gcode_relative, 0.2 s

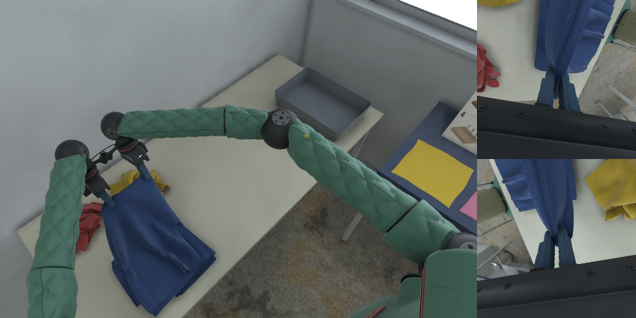R 935 58 285, -36 -1 -93, 93 4 -36, 8. L 929 206 286, -36 -2 -93, -93 -4 36, 9. Base. Camera 271 263 1219, 42 -41 -81, -71 -71 -1

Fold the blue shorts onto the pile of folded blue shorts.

T1 G91 G1 X16.1 Y0.6 Z-7.2 A0.0 B0.9 C0.0 S6.3
T2 G91 G1 X15.8 Y0.8 Z-6.5 A0.2 B1.0 C0.1 S5.3
